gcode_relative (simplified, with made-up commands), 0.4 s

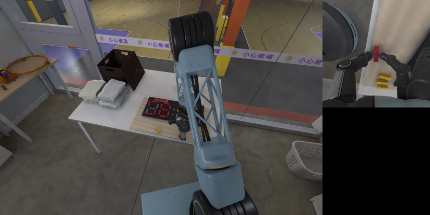R 555 -67 40, 0 0 -100, 97 -23 0, 20, tips 0 -23 176, 30 122 159, 0 20 178, -30 125 157. Camera 18 188 928, 67 -13 -73, -19 -98 0

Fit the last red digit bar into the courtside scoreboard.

G91 G1 X0.1 Y0.1 Z-4.6 A0.0 B0.0 C0.0 S20.4
